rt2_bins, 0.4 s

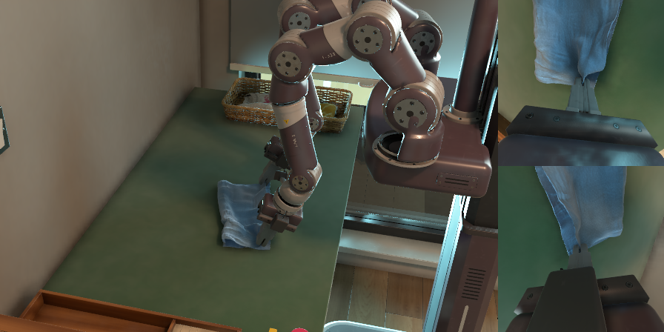R 403 -95 809, 49 13 -86, 85 17 50, 2. L 352 156 808, 40 -5 -91, -90 -21 -39, 3. Base. Camera 127 1312 1744, 19 -83 -53, -97 -24 2

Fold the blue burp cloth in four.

0 127 128 128 128 128 128 179 128 127 128 128 128 128 180 128 128 128
